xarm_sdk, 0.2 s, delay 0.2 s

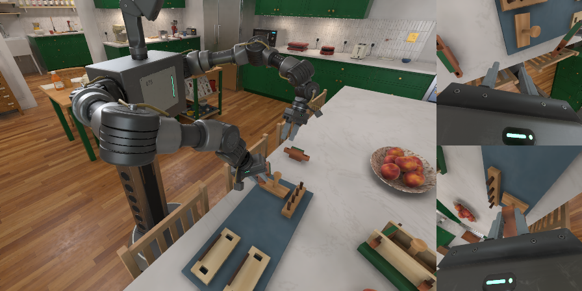R 605 -94 149, 41 45 -79, -83 -18 -53, 23. L 648 173 187, -13 -38 -91, -59 -71 38, 42. Base. Camera 698 -657 667, -35 75 -56, 91 42 1
right.set_servo_cartesian([605.5, -94.0, 149.4, -146.4, 17.5, -66.3])
right.set_gripper_position(181)
left.set_servo_cartesian([647.8, 173.0, 187.2, 157.5, -7.9, -36.5])
left.set_gripper_position(326)
base.move(0.0, 0.0, 0.0)

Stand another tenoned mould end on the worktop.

right.set_servo_cartesian([576.3, -51.1, 172.1, -134.1, 10.6, -55.5])
right.set_gripper_position(0)
left.set_servo_cartesian([618.5, 71.8, 225.0, 140.0, -10.2, -49.1])
base.move(-0.1, 0.0, 0.0)
